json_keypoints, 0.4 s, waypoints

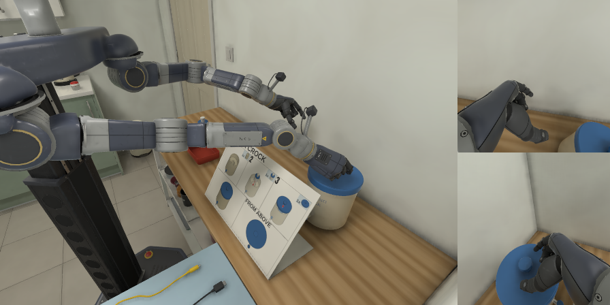R 768 69 242, 43 55 -72, 78 -62 0, 47, tips 15 3 125, 15 88 126, 6 43 74, -10 40 66, -22 39 60. L 684 290 293, 60 -35 -72, -51 -86 0, 56, tips 15 2 124, 15 -95 125, 6 -44 75, -10 -40 66, -21 -40 60. Base. Camera 499 -521 678, -10 83 -55, 100 9 -3
{"right": {"points": [716.2, 3.8, 328.7, 741.3, 90.1, 242.3, 793.9, 48.4, 242.1], "thumb": [15.1, 3.4, 125.0], "index": [14.7, 87.8, 125.7], "middle": [6.1, 43.2, 74.0], "ring": [-9.7, 40.4, 65.9], "little": [-21.5, 38.9, 59.8]}, "left": {"points": [613.0, 332.4, 379.5, 665.1, 257.3, 293.1, 703.9, 322.7, 293.0], "thumb": [15.2, 1.7, 124.1], "index": [15.1, -95.2, 125.4], "middle": [6.2, -43.6, 74.7], "ring": [-9.7, -40.3, 66.1], "little": [-21.2, -39.5, 59.5]}, "base": [0.0, 0.0, 0.000]}

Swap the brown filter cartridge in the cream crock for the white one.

{"right": {"points": [730.1, 21.3, 306.6, 763.7, 101.0, 220.3, 799.6, 72.5, 220.2], "thumb": [15.1, 17.1, 124.9], "index": [14.7, 70.3, 125.7], "middle": [6.1, 43.4, 73.3], "ring": [-9.7, 40.5, 65.5], "little": [-21.3, 39.1, 59.5]}, "left": {"points": [613.3, 332.4, 379.3, 665.4, 257.3, 292.8, 704.1, 322.6, 292.8], "thumb": [15.2, 1.6, 124.1], "index": [15.0, -95.3, 124.8], "middle": [6.3, -43.6, 74.8], "ring": [-9.7, -40.4, 66.0], "little": [-21.0, -39.5, 58.7]}, "base": [0.1, 0.0, 0.000]}
